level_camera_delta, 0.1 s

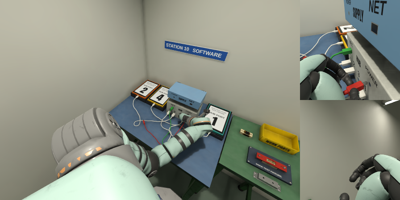R 502 414 -2, 44 54 72, 86 -48 -17, 14, tips 14 21 91, 14 58 91, 5 36 63. L 198 595 474, 34 77 54, 86 -3 -51, 2, tips 16 -28 91, 15 -47 92, 6 -38 53. Base. Head 55 42. Camera 672, -2 68 73, 100 4 0

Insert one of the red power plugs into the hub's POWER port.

R500500500500500500499t500500500m500500500 L502500502500500500498t502482489i505517486m500500500 B500500500 E500500
